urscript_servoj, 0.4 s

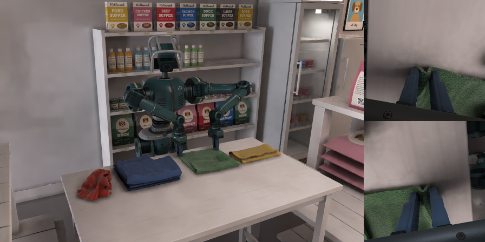R joints 105 18 -123 119 -97 60 9, 358 -52 915, 11 1 -99, -99 0 -11, 17. L joints 102 49 -123 127 -106 65 -10, 370 192 914, 13 0 -99, 99 0 13, 17. Torso joints 432. Base. Camera 1919 -830 1723, -84 43 -33, 45 89 1
servoj([1.8388, 0.3225, -2.1387, 2.0699, -1.6892, 1.0397, 0.1609]) # right
rq_move(216) # right
servoj([1.7877, 0.8625, -2.1452, 2.2122, -1.8417, 1.1357, -0.1753]) # left
rq_move(215) # left
set_torso([0.432])
set_base([0.000, 0.000, 0.0000])

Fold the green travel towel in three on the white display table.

servoj([1.8354, 0.3234, -2.1400, 2.0605, -1.6882, 1.0384, 0.1513]) # right
rq_move(228) # right
servoj([1.7860, 0.8583, -2.1440, 2.2046, -1.8402, 1.1376, -0.1788]) # left
rq_move(227) # left
set_base([0.000, 0.000, 0.0001])
